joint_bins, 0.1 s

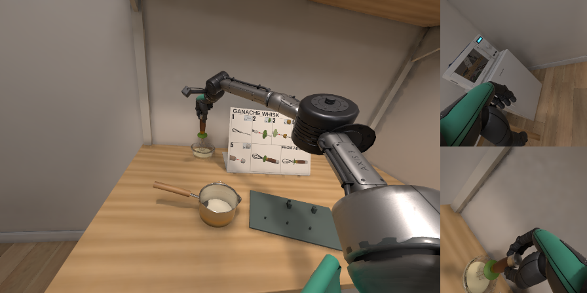R joints 127 45 -117 55 82 -49 24, 746 -442 215, 18 -21 -96, 96 -17 22, 17, tips 15 29 124, 24 61 125, 6 62 125, -10 43 56, -22 42 50. L joints -7 43 66 130 59 -99 1, 346 521 163, 12 11 -99, -96 -22 -14, 60, tips 15 -9 125, 21 -84 125, 4 -85 125, -12 -85 122, -27 -87 109. Torso joints 181. Base. Head -38 18. Camera 167 -58 435, 67 -59 -45, -61 -78 13

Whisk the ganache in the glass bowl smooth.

125 117 128 118 128 122 119 5 128 128 128 128 128 128 128 128 128 128 128 128 128 128 128 128 128 128 128 128 128 128 160 128 128 128 128 128 128 128 128 128 128 128 128 128 128 128 128 128 128 128 128 128
